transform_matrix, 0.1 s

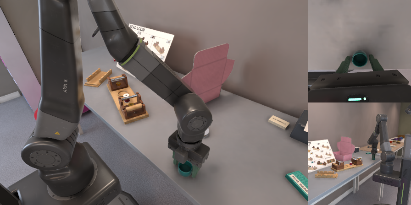R 332 -276 21, 0 0 -100, 7 -100 0, 59. Base. Camera 54 -440 514, 55 59 -59, 72 -70 -3
matrix: 0.997 0.075 -0.001 0.332 0.075 -0.997 0.003 -0.276 -0.001 -0.003 -1.000 0.021; gripper: 0.059
base: 0.000 0.000 0.000

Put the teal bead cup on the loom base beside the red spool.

matrix: 0.997 0.074 0.000 0.332 0.074 -0.997 0.002 -0.275 0.000 -0.002 -1.000 0.022; gripper: 0.043
